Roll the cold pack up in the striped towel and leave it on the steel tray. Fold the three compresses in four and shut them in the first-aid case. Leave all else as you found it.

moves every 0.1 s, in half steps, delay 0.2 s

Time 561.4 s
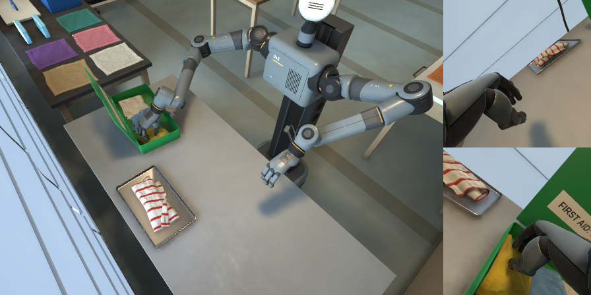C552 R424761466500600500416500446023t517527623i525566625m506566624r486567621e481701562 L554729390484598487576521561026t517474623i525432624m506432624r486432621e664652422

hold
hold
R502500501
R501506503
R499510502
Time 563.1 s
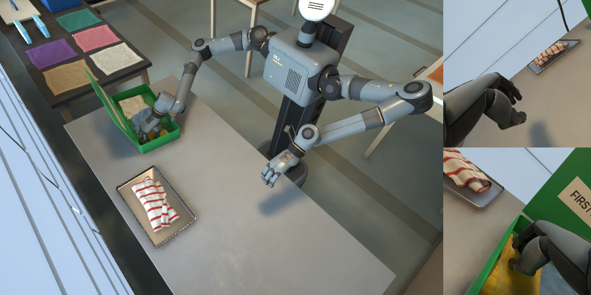C552 R424768467500600500416500445022t517527623i525566625m506566624r486567621e482704562 L554729390484598487576521561026t517474623i525432624m506432624r486432621e664652422

R500496500
R500490500t499500501
R497482501
R497476501
R498470503500498500500
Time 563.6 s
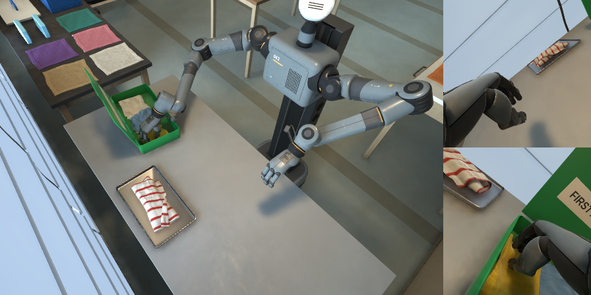C552 R424767467500600500416500445023t517527624i525566625m506566624r486567621e482703562 L554729390484598487576521561026t517474623i525432624m506432624r486432621e664652422

R499464506t501500499
R497462510
R493464517e498474520
R491466527
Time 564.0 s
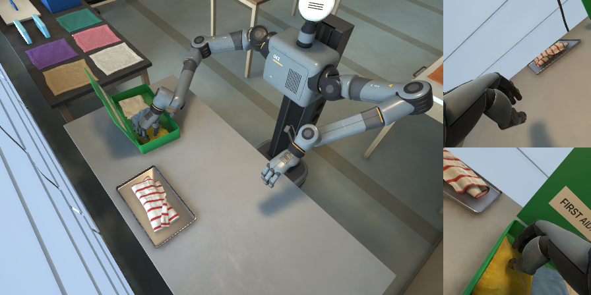C552 R423760468500600500417500445022t517528624i525566625m506566624r486567621e481700564 L554729390484598487576521561026t517474623i525432624m506432624r486432621e664652422

R488468537
R486476540
R486484540
R487494541500500500500
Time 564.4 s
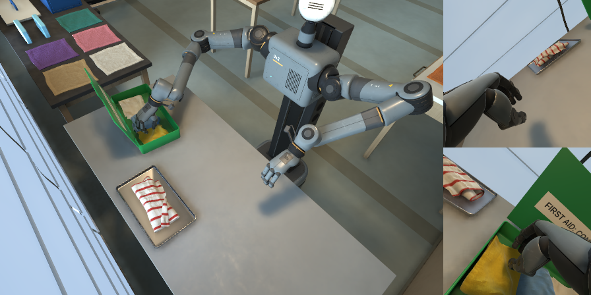C552 R420753475500600500417500445023t517527623i525566625m506566624r486567621e481695570 L554729390484598487576521561026t517474623i525432624m506432624r486432621e664652422

R486498540
R485498542
R484500544
R484500544
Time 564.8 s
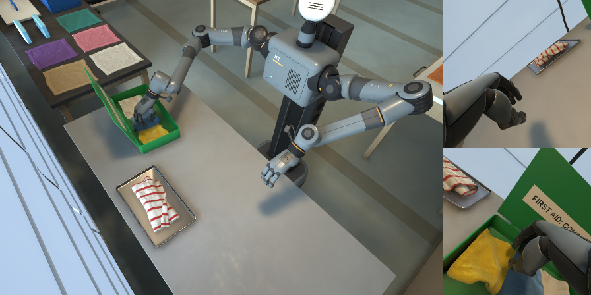C552 R418752483500600500417500445023t517527623i525566625m506566624r486567621e482693577 L554729390484598487576521561026t517474623i525432624m506432624r486432621e664652422

R483500545
R484500544
R483500541
R484500539
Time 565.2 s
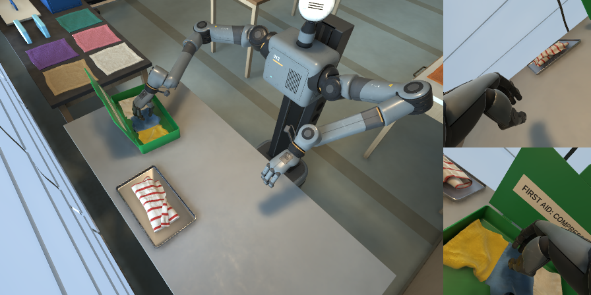C552 R414752493500600500417500445023t517527623i525566625m506566624r486567621e484691583 L554729390484598487576521561026t517474623i525432624m506432624r486432621e664652422

R485502538
R487510534
R489520531e506494513
R490522524
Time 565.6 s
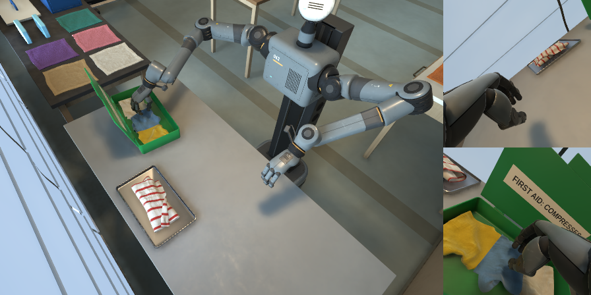C552 R411752501500600500417500445023t517527623i525566625m506566624r486567621e485690587 L554729390484598487576521561026t517474623i525432624m506432624r486432621e664652422

R494520518
R496514511
R498508508
hold
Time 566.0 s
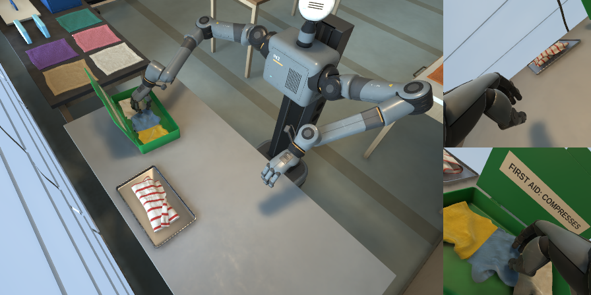C552 R409757506500600500417500445023t517527623i525566625m506566624r486567621e486689588 L554729390484598487576521561026t517474623i525432624m506432624r486432621e664652422

R500502500
hold
hold
hold
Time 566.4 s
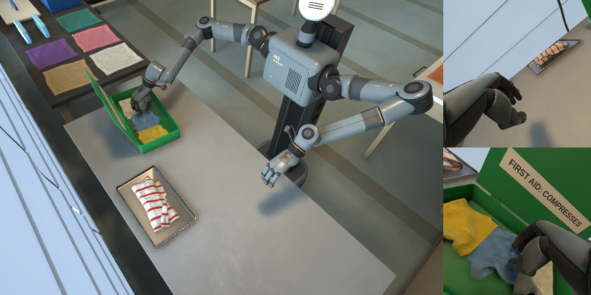C552 R409758506500600500417500445023t517527623i525566625m506566624r486567621e486690588 L554729390484598487576521561026t517474623i525432624m506432624r486432621e664652422

R500504500
R500508500
R500512500
R500512500
R500512500
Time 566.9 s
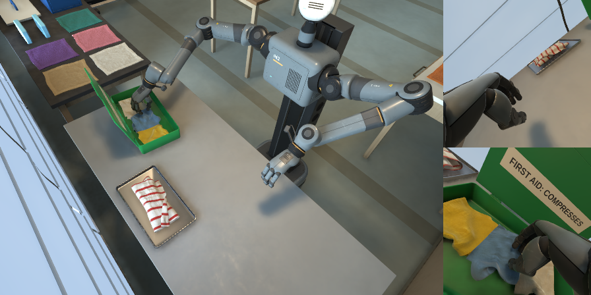C552 R409759506500600500417500445023t517527623i525566625m506566624r486567621e486691587 L554729390484598487576521561026t517474623i525432624m506432624r486432621e664652422

R500510500
R500510500
R502512501
R502512501
